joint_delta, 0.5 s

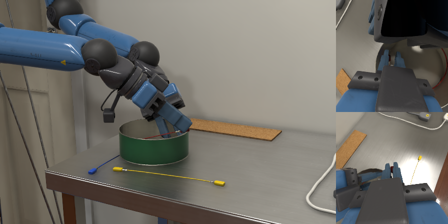R joints -18 14 69 19 -37 -29, 639 10 91, 64 41 -65, 58 -81 5, 10. L joints -13 10 70 17 -42 -65, 597 49 36, 56 -34 -76, -81 -44 -39, 20. Torso joints 786. Camera 1107 -862 389, -48 83 -27, 87 50 -2

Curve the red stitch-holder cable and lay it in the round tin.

R505505498542474414490 L514422721439380716500
